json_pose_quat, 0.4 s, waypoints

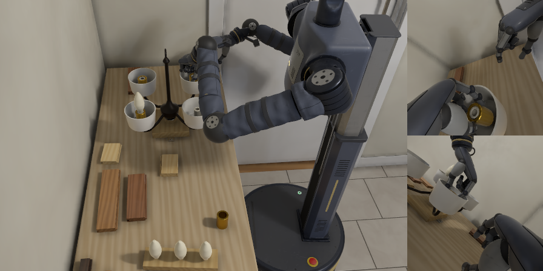R 392 -324 963, 47 24 -85, 76 38 53, 32, tips 15 14 124, 15 79 126, 6 44 74, -10 40 66, -21 39 60. L 454 -170 995, 0 0 -100, -57 82 0, 7, tips -2 -31 124, 31 -61 125, 6 -45 69, -10 -42 61, -22 -41 56. Base. Camera 390 1093 1894, 2 -72 -69, -100 -2 0
{"right": {"position": [0.392, -0.324, 0.963], "rotation": [0.145, 0.506, 0.817, 0.235], "gripper": 0.032, "thumb": [0.015, 0.014, 0.124], "index": [0.015, 0.079, 0.126], "middle": [0.006, 0.044, 0.074], "ring": [-0.010, 0.040, 0.066], "little": [-0.021, 0.039, 0.060]}, "left": {"position": [0.454, -0.170, 0.995], "rotation": [0.001, -0.296, 0.955, -0.002], "gripper": 0.007, "thumb": [-0.002, -0.031, 0.124], "index": [0.031, -0.061, 0.125], "middle": [0.006, -0.045, 0.069], "ring": [-0.010, -0.042, 0.061], "little": [-0.022, -0.041, 0.056]}, "base": [0.000, 0.000, 0.000]}

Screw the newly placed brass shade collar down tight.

{"right": {"position": [0.393, -0.325, 0.962], "index": [0.015, 0.079, 0.125], "middle": [0.006, 0.044, 0.075], "little": [-0.021, 0.040, 0.060]}, "left": {"position": [0.455, -0.170, 0.995], "gripper": 0.016, "thumb": [0.000, -0.024, 0.124], "index": [0.028, -0.069, 0.125], "ring": [-0.010, -0.042, 0.060], "little": [-0.021, -0.041, 0.056]}}
